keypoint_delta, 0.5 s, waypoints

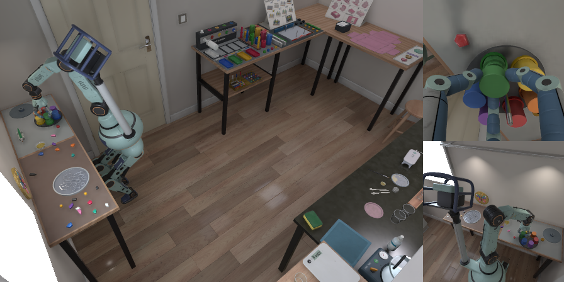R -1134 1327 1540, 0 100 0, -94 0 35, 37, tips 0 -25 146, 23 14 146, -23 13 146. Base. Camera 1411, 1 71 70, 100 -1 0

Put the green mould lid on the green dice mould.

R499521501483500506517500493t500516493i481488490m520489490 B500500500
